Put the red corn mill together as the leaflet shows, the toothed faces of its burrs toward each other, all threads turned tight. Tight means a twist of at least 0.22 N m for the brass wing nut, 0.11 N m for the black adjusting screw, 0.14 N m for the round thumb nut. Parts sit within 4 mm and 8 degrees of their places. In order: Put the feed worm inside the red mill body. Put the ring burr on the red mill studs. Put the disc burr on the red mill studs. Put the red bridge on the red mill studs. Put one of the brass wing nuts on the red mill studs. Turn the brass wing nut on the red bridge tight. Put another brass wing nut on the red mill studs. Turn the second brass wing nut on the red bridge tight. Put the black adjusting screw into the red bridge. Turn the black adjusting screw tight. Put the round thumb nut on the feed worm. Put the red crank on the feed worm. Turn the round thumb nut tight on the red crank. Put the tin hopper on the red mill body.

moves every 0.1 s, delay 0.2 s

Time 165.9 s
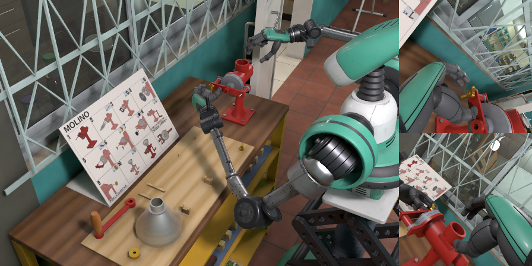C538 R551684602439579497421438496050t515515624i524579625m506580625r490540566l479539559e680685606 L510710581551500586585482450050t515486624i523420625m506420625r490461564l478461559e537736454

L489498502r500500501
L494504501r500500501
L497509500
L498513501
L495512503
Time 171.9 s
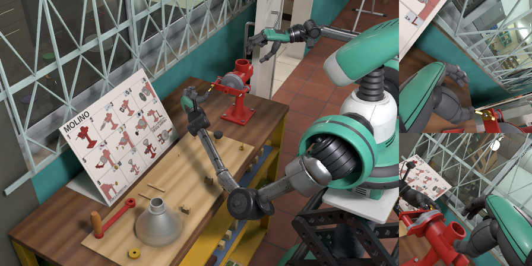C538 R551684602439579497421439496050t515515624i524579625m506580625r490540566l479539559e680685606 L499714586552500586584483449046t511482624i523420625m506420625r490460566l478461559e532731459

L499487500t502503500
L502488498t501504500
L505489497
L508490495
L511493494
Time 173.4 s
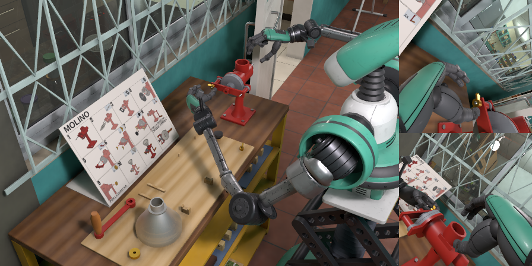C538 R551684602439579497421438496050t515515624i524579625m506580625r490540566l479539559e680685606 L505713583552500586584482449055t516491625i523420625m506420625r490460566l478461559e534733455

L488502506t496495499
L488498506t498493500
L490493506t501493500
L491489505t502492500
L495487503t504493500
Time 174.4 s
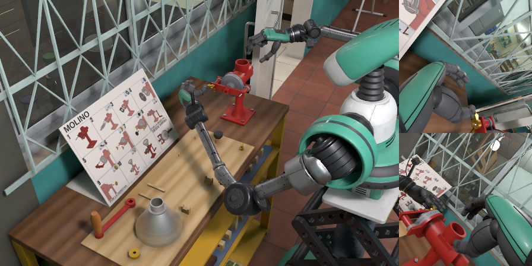C538 R551684602439579497421439496050t515515624i524579625m506580625r490540566l479539559e680685606 L500707586552500586584483449044t514479624i523420625m506420625r490460566l478461559e530729459

L513498494t503506501
L513502494t502507500
L512507495t501508500
L509509496t499509500
L506513498t498509500
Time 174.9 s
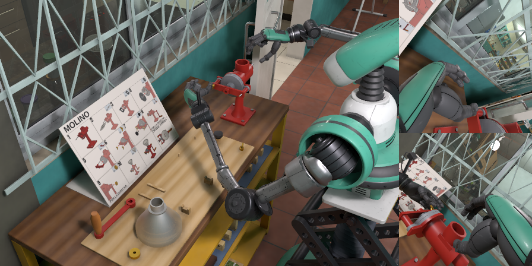C538 R551684602439579497421439496050t515515624i524579625m506580625r490540566l479539559e680685606 L505707583551500586584482449046t519482624i523420625m506420625r490460566l478461559e532731455

L503514499t496508500
L498515501t495505500
L494514503t494502500
L491510505t493499500
L489506506t493497500
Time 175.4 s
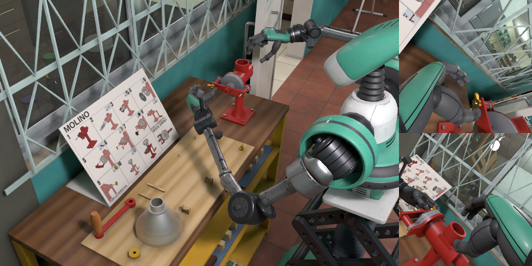C538 R551684602439579497421438496050t515515624i524579625m506580625r490540566l479539559e680685606 L505713583552500586584482449056t519492625i523420625m506420625r490460566l478461559e533732455

L488501506t495494500
L488498506t497492499
L492496504t499491499
Lt501491500
Lt503492500
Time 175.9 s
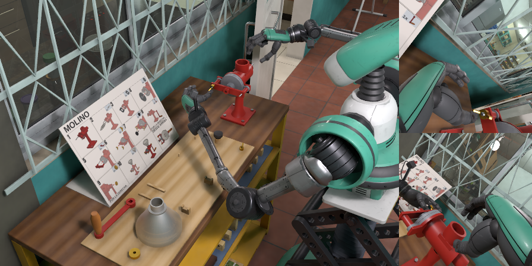C538 R551684602439579497421438496050t515515624i524579625m506580625r490540566l479539559e680685606 L501714586552500586584482449053t510489624i523420625m506420625r490460566l478461559e532731458

Lt504493500
Lt505495500
Lt505496500
Lt505498500
hold
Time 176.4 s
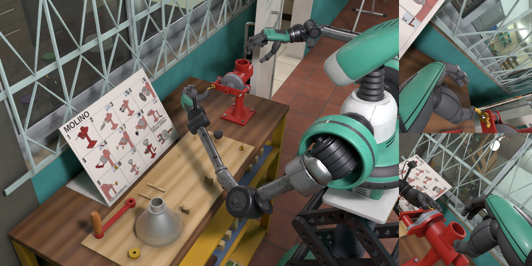C538 R551684602439579497421438496050t515515624i524579625m506580625r490540566l479539559e680685606 L500714586552500586584483449047t513483624i523420625m506420625r490460566l478461559e532731458

L498498501t504500500
L495494502
L495491502t503501501
L497489501t503501501
L500491500
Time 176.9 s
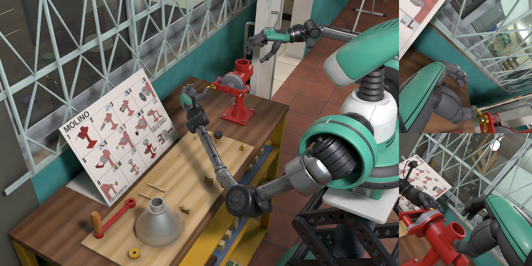C538 R551684602439579497421439496050t515515624i524579625m506580625r490540566l479539559e680685606 L499711587552500586584483449048t515484624i523420625m506420625r490460566l478461559e531730459

Lt503501500
Lt503502500
hold
Lt503503500
hold
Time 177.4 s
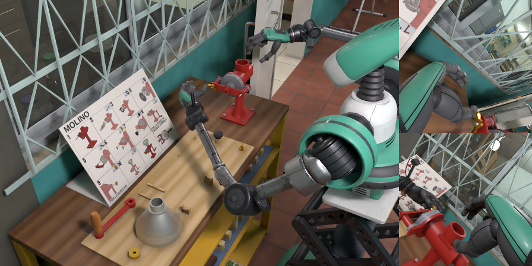C538 R551684602439579497421439496050t515515624i524579625m506580625r490540566l479539559e680685606 L499710587552500586584483449048t515484625i523420625m506420625r490460566l478461559e530729460

L501497500t502503500
L501495500t502504500
L503493499
L504493498
L505495498
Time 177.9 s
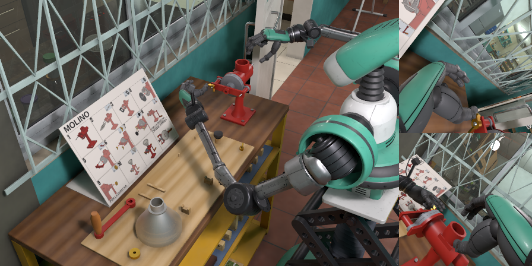C538 R551684602439579497421439496050t515515624i524579625m506580625r490540566l479539559e680685606 L499708587552500586584483449050t515485624i523420625m506420625r490460566l478461559e530729460

L503498498t502503500
hold
Lt501504500
hold
L502498499e498498498
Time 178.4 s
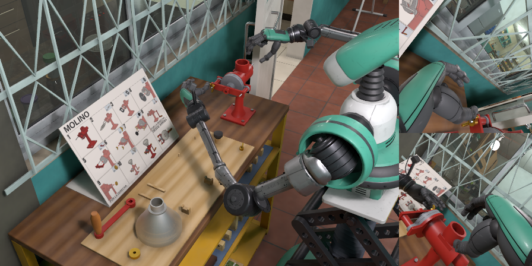C538 R551684602439579497421439496050t515515624i524579625m506580625r490540566l479539559e680685606 L500707586552500586584483449049t516485624i523420625m506420625r490460566l478461559e530729459

L504496498e498498496
L506496497t500505500
L507498497
L506499497
Lt499506500
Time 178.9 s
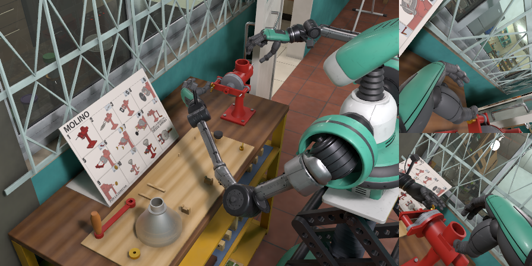C538 R551684602439579497421439496050t515515624i524579625m506580625r490540566l479539559e680685606 L502706585552500586584482449049t516484624i523420625m506420625r490460566l478461559e530729457

Lt499506501
L502501500
hold
Lt498505500
Lt498505500
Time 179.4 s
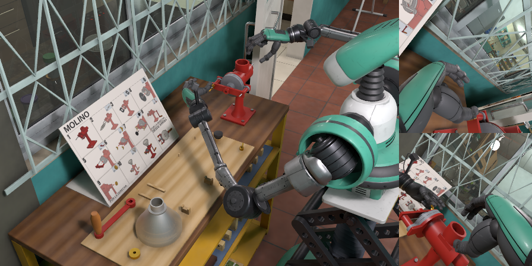C538 R551684602439579497421439496050t515515624i524579625m506580625r490540566l479539559e680685606 L502706585552500586584482449050t516486625i523420625m506420625r490460566l478461559e530729457

hold
L503501499
L506502498t498505499
L508502497
Lt497506499
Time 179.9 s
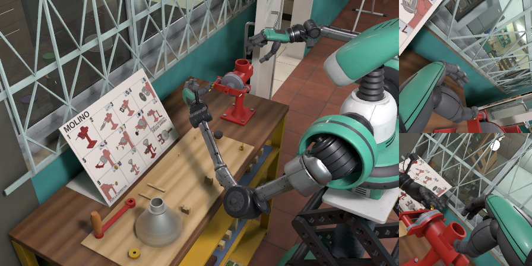C538 R551684602439579497421439496050t515515624i524579625m506580625r490540566l479539559e680685606 L503706585552500586584482449050t516485625i523420625m506420625r490460566l478461559e530729456

hold
hold
L504504498t497508500
L507506497t497509500
hold
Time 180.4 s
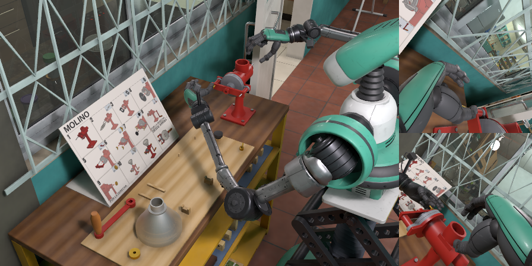C538 R551684602439579497421439496050t515515624i524579625m506580625r490540566l479539559e680685606 L504707584552500586584482449048t516484624i523420625m506420625r490460566l478461559e531730455

L504503499
Lt495511500
Lt494512500
Lt493513500
L504504499
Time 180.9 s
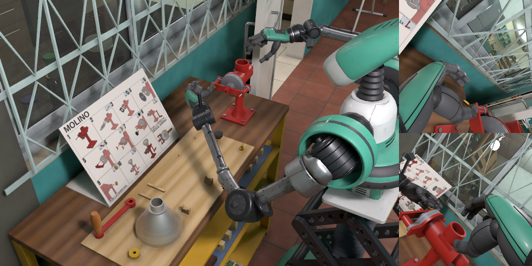C538 R551684602439579497421439496050t515515624i524579625m506580625r490540566l479539559e680685606 L505708583551500586584482449047t517483624i523420625m506420625r490460566l478461559e531730455

L504505499t493513500
Lt492514500
hold
Lt490515499
Lt489515499
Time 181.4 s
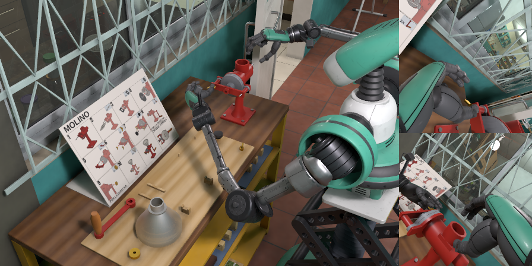C538 R551684602439579497421439496050t515515624i524579625m506580625r490540566l479539559e680685606 L505708583551500586584482450048t518483625i523420625m506420625r490460566l478461559e531731455

L503503498t493505500i501502501m500502501
L497500490t496498500i501508500m500508500
L489496481499500501500t497497500i500506500m500505500
L482491472495501505500t497496500i500505500m500505500
L483488468489502509500t500495500i500504500m500504500
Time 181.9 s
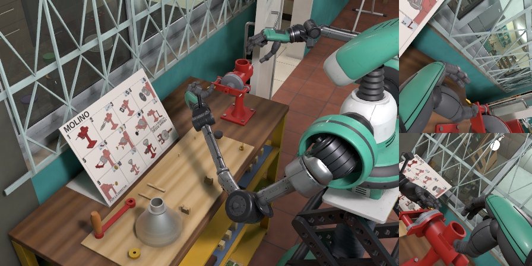C538 R552684602439579497421438496050t515515624i524579625m506580625r490540566l479539559e681685606 L502707579551501586585482450040t515482625i524427625m506426625r490460566l478461559e531730452

L491489466485502511500t500495500
L502493466484502512500t501490498i499505499m500505499r500500499
L512496470484502512500t500498500i500501500m500501500r500499500
L519500475484503512500
L523503480483503512500r500500501
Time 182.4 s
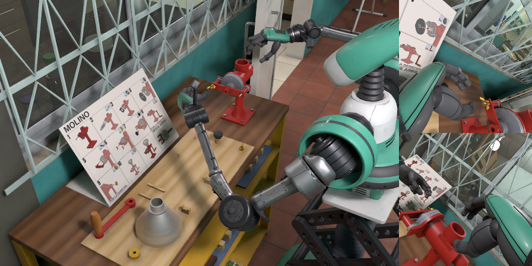C538 R551684602439579497421438496050t515515624i524579625m506580625r490540566l479539559e680685606 L500705563551530581586486451027t516473624i523432625m506431625r490460566l478461559e524720438

L524505484483503512500
L525506487484503512500e493484492
L526508489484503511500
L526509490483502512500
L525510491483503512500
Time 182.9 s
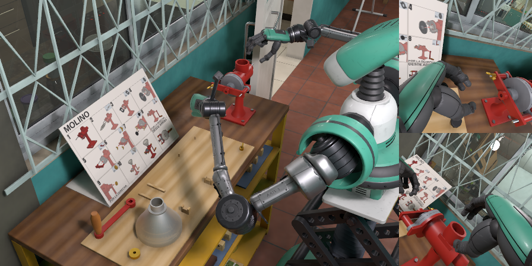C538 R551684602439579497421439496050t515515624i524579625m506580625r490540566l479539559e680685606 L512709554544561566586490451030t515476625i524431625m506430625r490460566l478461559e521713432

L525511493483503512500
L525513494484503511500
L525515495484502512500
L525517496483502512500
L525518497483503512500
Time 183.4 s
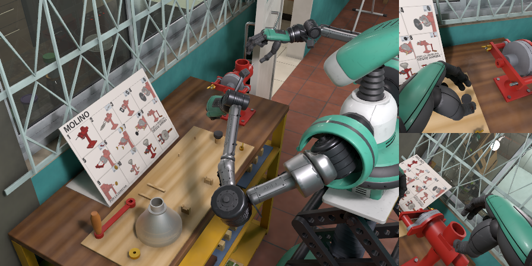C538 R551684602439579497421439496050t515515624i524579625m506580625r490540566l479539559e680685606 L525717549528587541586495449030t515476625i524431625m506430625r490460566l478461559e518710438

L524520497483503511500
L522524497484503512500
L520527498484502512500
L516529499485502511500e500500526
L512528501486502509500
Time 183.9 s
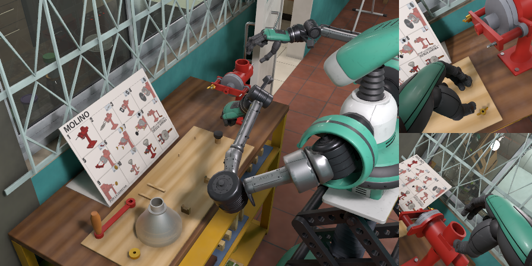C538 R551684602439579497421439496050t515515624i524579625m506580625r490540566l479539559e680685606 L535729546510599513585499447030t515476625i524431625m506430625r490460566l478461559e517710451

L507524501489502507500
L504518501493501505500
L502511500496500503500
hold
hold
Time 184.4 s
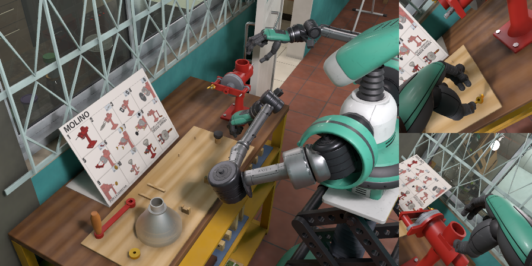C538 R551684602439579497421439496050t515515624i524579625m506580625r490540566l479539559e680685606 L538739546500600499584499445030t515476625i524431625m506430625r490460566l478461559e518711459

hold
hold
L499509500501501500500
L499518499
L499521499
L499518499
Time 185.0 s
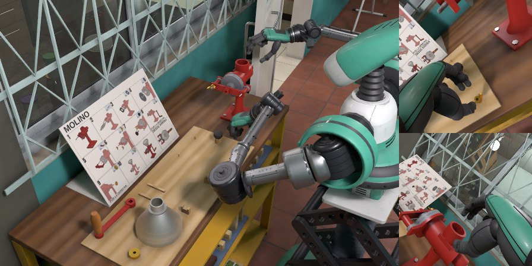C538 R551684602439579497421439496050t515515624i524579625m506580625r490540566l479539559e680685606 L538744546500600499583500444030t515476625i524431625m506430625r490460566l478461559e519712458

L500515500
L500512500
L500510500500501500500
L500509499
hold
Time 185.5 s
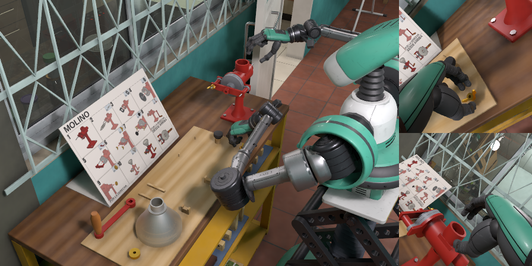C538 R551684602439579497421438496050t515515624i524579625m506580625r490540566l479539559e680685606 L537750546500600500583500444031t515476625i524431625m506430625r490460566l478461559e520715456

hold
hold
Lt500496500i500503500m500503500
L500503500t500494500i500505500m500505500
hold
Lt500493500i500505500m500505500
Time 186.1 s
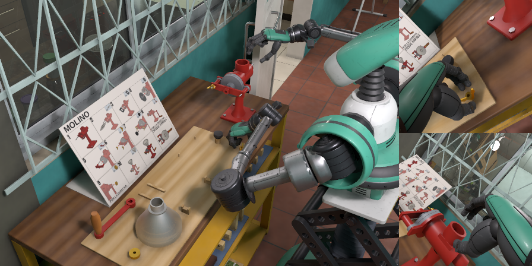C538 R551684602439579497421438496050t515515624i524579625m506580625r490540566l479539559e680685606 L538750546500600500583499444026t515475625i524434625m506434625r490460566l478461559e520715456

Lt500493499i500505500m500505500
Lt500492499i500505500m500505500
Lt500491499i500505500m500505500
Li500505500m500505500
Lt500493499i500505500m500505500
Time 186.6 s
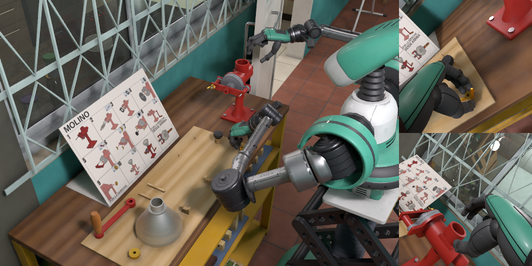C538 R552684602439579497421438496050t515515624i524579625m506580625r490540566l479539559e680685606 L538750546501600500583499444014t515470625i524441625m506441625r490460566l478461559e520715456

Lt500493499i500505500m500505500
Lt500498500i500501500m500505500
Lt501494498i499502499m500501499r500500499
Lt501488496i499504498m500503497r500500497l501500499
Lt502483494i498507497m500505496l501500497
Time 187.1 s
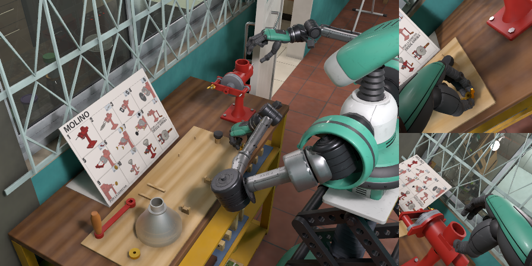C538 R551684602439579497421438496050t515515624i524579625m506580625r490540566l479539559e680685606 L538750546500600500583500444009t515469625i524444626m506445626r490460566l478461559e520715456

Lt502483495r500500497
Lr500500497
Lr500500497l500500498
Lr500500497l500500498
Lr500500497l500499498
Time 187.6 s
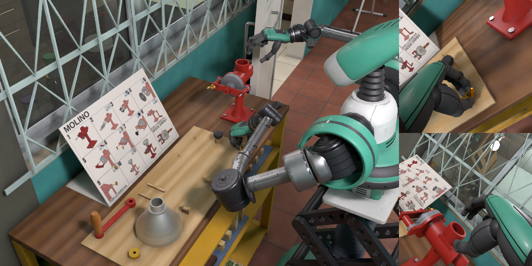C538 R551684602439579497421438496050t515515624i524579625m506580625r490540566l479539559e680685606 L538751546500600500583500444007t515467624i524444625m506445625r490460562l479461556e520715456

L499502500
L499499500r500499497l500499498
L499494500
L499488500501499499500e497493501
L500482500502499498500t501490497i499506498m500504498r499499499l500499498
L499479499505497494500r499499499
